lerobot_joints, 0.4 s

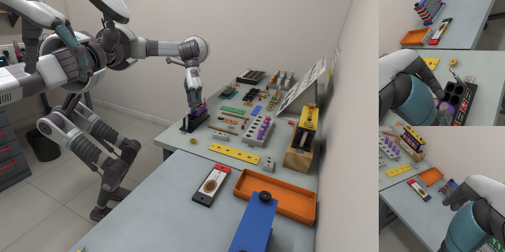R joints 147 112 -54 126 -72 102 -162, 341 -542 1161, 1 0 -100, 100 1 1, 119, tips 21 -14 152, 30 130 154, 6 130 155. L joints 121 37 -79 128 71 -68 33, 575 -71 892, 1 1 -100, -51 86 0, 13, tips 22 -34 154, 23 -82 155, 9 -54 87. Torso joints 270. Base. Camera 733 -971 1296, -16 86 -49, 98 20 2
{"right_j1.pos": 147.0, "right_j2.pos": 111.5, "right_j3.pos": -54.0, "right_j4.pos": 126.0, "right_j5.pos": -72.5, "right_j6.pos": 102.2, "right_j7.pos": -162.0, "right_grip.pos": 100, "right_thumb_x.pos": 21.3, "right_thumb_y.pos": -13.6, "right_thumb_z.pos": 151.9, "right_index_x.pos": 29.9, "right_index_y.pos": 129.6, "right_index_z.pos": 153.6, "right_middle_x.pos": 5.7, "right_middle_y.pos": 130.3, "right_middle_z.pos": 154.5, "left_j1.pos": 121.0, "left_j2.pos": 37.3, "left_j3.pos": -78.6, "left_j4.pos": 128.4, "left_j5.pos": 71.2, "left_j6.pos": -67.9, "left_j7.pos": 33.2, "left_grip.pos": 11, "left_thumb_x.pos": 21.8, "left_thumb_y.pos": -34.5, "left_thumb_z.pos": 153.5, "left_index_x.pos": 23.2, "left_index_y.pos": -81.6, "left_index_z.pos": 155.0, "left_middle_x.pos": 8.9, "left_middle_y.pos": -53.8, "left_middle_z.pos": 87.5, "t1.pos": 269.8, "forward.pos": 0.0, "left.pos": 0.0, "turn_left.pos": 0.0}

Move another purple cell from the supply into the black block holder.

{"right_j1.pos": 146.9, "right_j2.pos": 111.4, "right_j3.pos": -54.0, "right_j4.pos": 126.0, "right_j5.pos": -72.6, "right_j6.pos": 102.2, "right_j7.pos": -161.9, "right_grip.pos": 100, "right_thumb_x.pos": 21.2, "right_thumb_y.pos": -13.5, "right_thumb_z.pos": 151.9, "right_index_x.pos": 30.0, "right_index_y.pos": 129.5, "right_index_z.pos": 153.6, "right_middle_x.pos": 5.7, "right_middle_y.pos": 130.2, "right_middle_z.pos": 154.5, "left_j1.pos": 124.1, "left_j2.pos": 36.2, "left_j3.pos": -76.9, "left_j4.pos": 121.3, "left_j5.pos": 77.1, "left_j6.pos": -68.0, "left_j7.pos": 27.3, "left_grip.pos": 14, "left_thumb_x.pos": 21.7, "left_thumb_y.pos": -31.9, "left_thumb_z.pos": 153.1, "left_index_x.pos": 22.6, "left_index_y.pos": -84.2, "left_index_z.pos": 155.0, "left_middle_x.pos": 9.0, "left_middle_y.pos": -53.9, "left_middle_z.pos": 92.4, "t1.pos": 269.7, "forward.pos": 0.1, "left.pos": 0.1, "turn_left.pos": 0.0}
